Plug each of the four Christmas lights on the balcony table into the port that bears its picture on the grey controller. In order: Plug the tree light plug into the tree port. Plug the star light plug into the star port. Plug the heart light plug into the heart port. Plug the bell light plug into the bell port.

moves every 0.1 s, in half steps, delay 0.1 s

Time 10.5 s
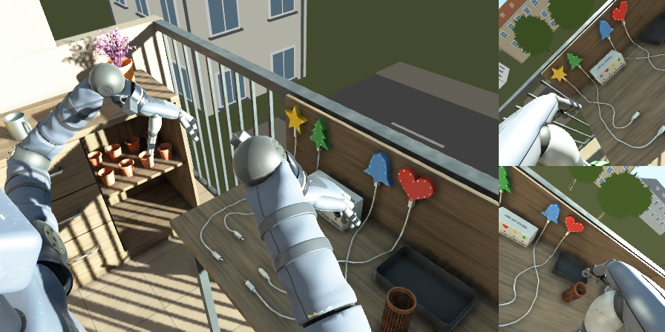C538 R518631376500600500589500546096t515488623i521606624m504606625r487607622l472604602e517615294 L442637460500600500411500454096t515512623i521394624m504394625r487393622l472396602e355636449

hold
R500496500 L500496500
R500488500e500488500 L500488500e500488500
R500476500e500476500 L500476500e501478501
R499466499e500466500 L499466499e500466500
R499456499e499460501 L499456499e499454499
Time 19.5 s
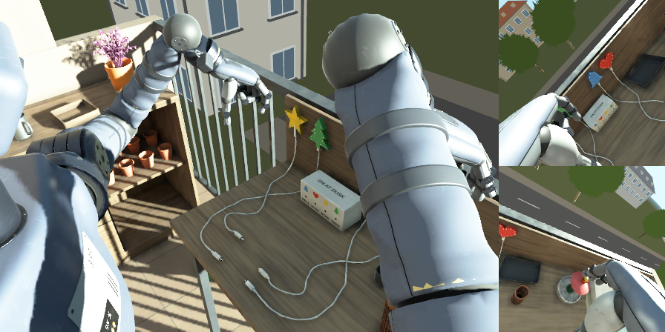C538 R547587348500600500598500520096t515488623i521606624m504606625r487607622l472604602e523571268 L489616446501600498405500469043t515496626i516419614m506457575r490460566l479461560e411621457

L471610495500484500500t500495493i501510497
L479612500499484502500t500490486i501512500
L482612503499482502500t501489484i501507500
L479612504500482500500t501490488i501505500
L477610500498484499500t501491494
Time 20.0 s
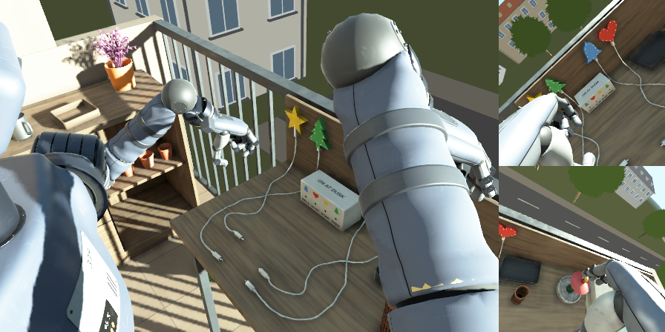C538 R547587348500600500598500520096t515488623i521606624m504606625r487607622l472604602e523571268 L482647446501600498411500454025t516485610i517433608m506457575r490460566l479461560e396643440

L470608492498484499500t501490498i500502500
L465606484500484500500t501489500
L462604478501484498500t500497499i501506498m500500499r500500499l500499499
L458602473501486498500t500501500i500501500r501500500
L454602471498486499500t500499500r501500500
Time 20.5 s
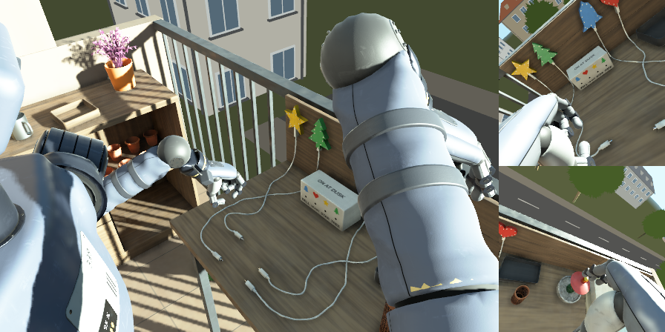C538 R547587348500600500598500520096t515488623i521606624m504606625r487607622l472604602e523571268 L472677443503600497420500441010t517473606i518438607m506457574r490460566l478461560e380655414

L456600472498484499500t500497500r500500501
L461596475500486500500t500498499i500502499r499500500
L468590479500488500500t501498500i500499500m500500501e471490442
L477576484i500499500e474482478
L484562491e485490486
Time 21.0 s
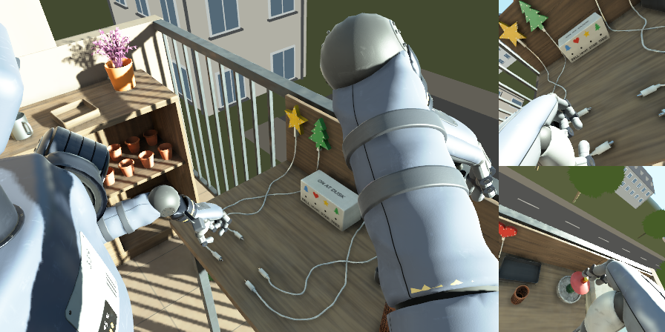C538 R547587348500600500598500520096t515488623i521606624m504606625r487607622l472604602e523571268 L462703436503600496427500431009t517471606i518437608m506457574r490460566l478461559e369656390

L490542497500498500500e496500486
L495524497
L499510497
L500502500
hold
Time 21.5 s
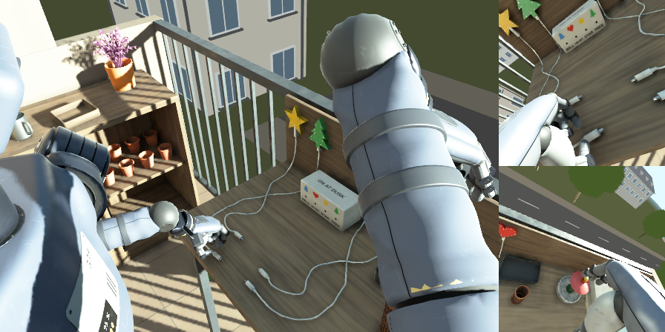C538 R547587348500600500598500520096t515488623i521606624m504606625r487607622l472604602e523571268 L460711435503600496428500431009t518470607i518436608m506457575r490460566l478460559e367655387

hold
hold
L500512500501502498500
L500524500499504497500
L500526500e499500509
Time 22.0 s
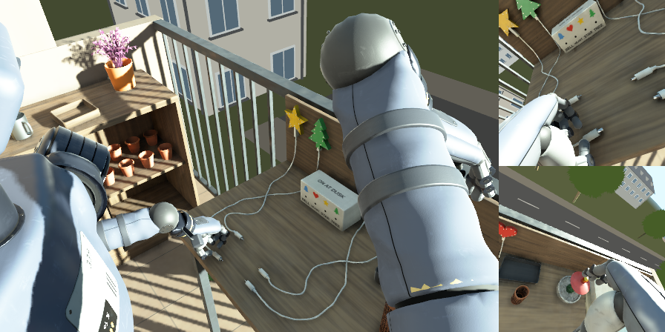C538 R547587348500600500598500520096t515488623i521606624m504606625r487607622l472604602e523571268 L460713435504600497427500431009t518470607i518436608m506457575r490460566l478460559e367655387

L500524500e501500510
L500518500e501500505
L500512500e502500501
L500508500e503502499
L501506498e503502499
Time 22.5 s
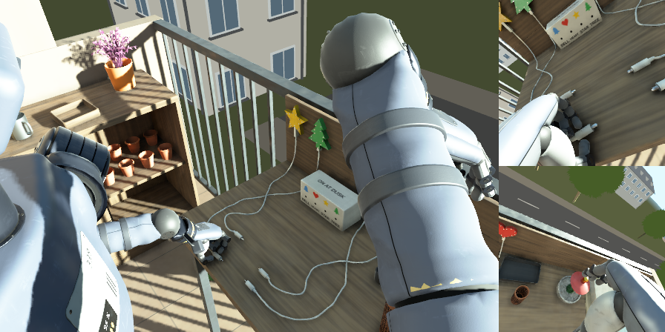C538 R547587348500600500598500520096t515488623i521606624m504606625r487607622l472604602e523571268 L460718435504600496427500432008t518470606i518436608m506457575r490460566l478460559e368655389

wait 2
Lt500501500
Lt500496500i500504500
hold
Li500504500
Lt500497500i500504500
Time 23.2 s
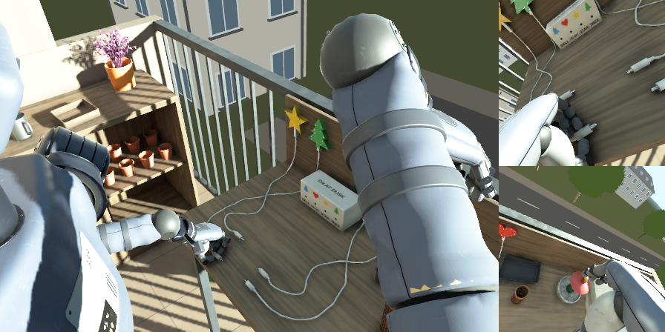C538 R547587348500600500598500520096t515488623i521606624m504606625r487607622l472604602e523571268 L460718435505600496427501432005t518468606i518439607m506457575r490460566l478460559e368655389

Li500504501
Li500504501
Lt500499499i500503499m500500499
Lt501491494i502509494m500500497r500500497l501500498
Lt502483490i503515489
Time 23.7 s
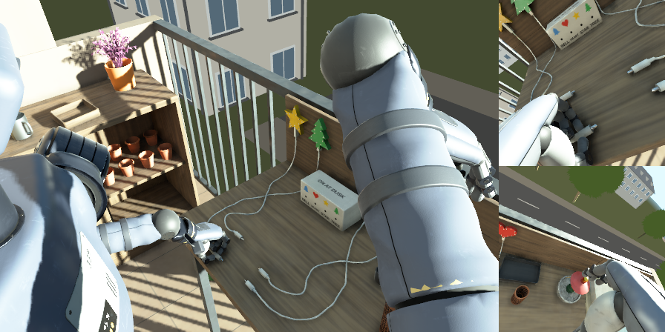C538 R547587348500600500598500520096t515488623i521606624m504606625r487607622l472604602e523571268 L460718435505600496427501432001t517466606i518442608m506457574r490460566l478460559e368655389

Lt503482489i504516489m500500497r500500497l501500497
L498500499t502482490i503517490m500500497r500500497
L498494499t503483491m500500497l501500498
L502488501499498502500m500500497r500500497l500500498
L511474502498494503500m500500497l500500498
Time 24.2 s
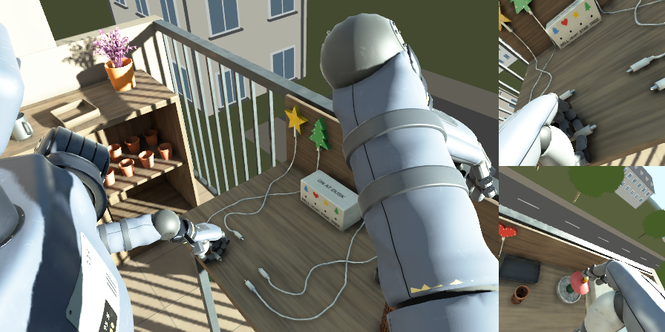C538 R547587348500600500598500520096t515488623i521606624m504606625r487607622l472604602e523571268 L460718435504600496427500432000t517463604i519443607m507456570r490460562l479460556e367655389

L523466504494486506500m500500497r500499497l500500498
L547464507485470510500
L569466508478458515500i504517488m500500497r500499498l500499498e611566521
L581468508474450517500e628558551
L585474510469446517500e640546554
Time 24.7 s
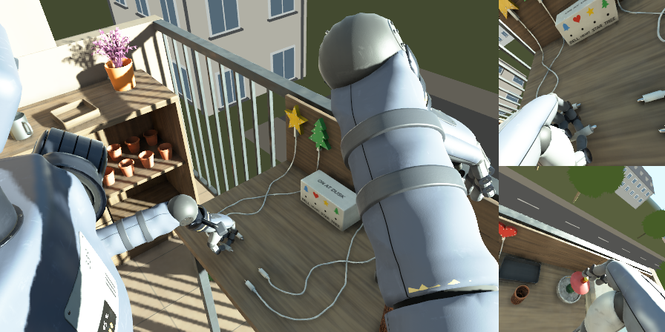C538 R546587348500600500598500520096t515488623i521606624m504606625r487607622l472604602e523571268 L469710435499599485443487419000t518463605i519443607m507456565r490460558l478460553e382665391

L585482513469444514500m500499499r500499499l500499499e650536532
L586488511471444511500
L589494506475444506500e630508516
L592498505485440503500i504517488m500499499r500499499e609496520
L592504505492438502500e595488520
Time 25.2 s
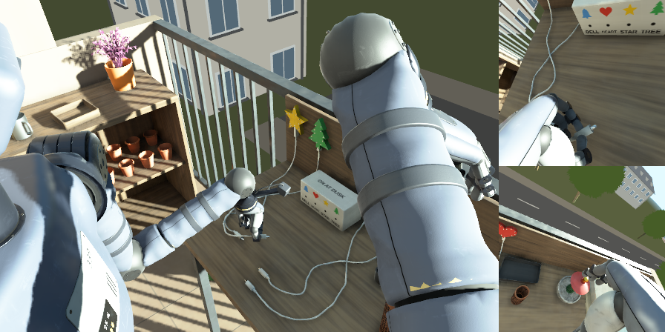C538 R547587348500600500598500520096t515488623i521606624m504606625r487607622l472604602e523571268 L493705437504591458494459409000t518463605i519443607m507456563r490459557l478459551e420673399

L593510503497436501500e589482517
L590512504502438501500e586480511
L584512503502442501500e579476511
L563508502501456498500e560478507
L540506503501472498500e536484505
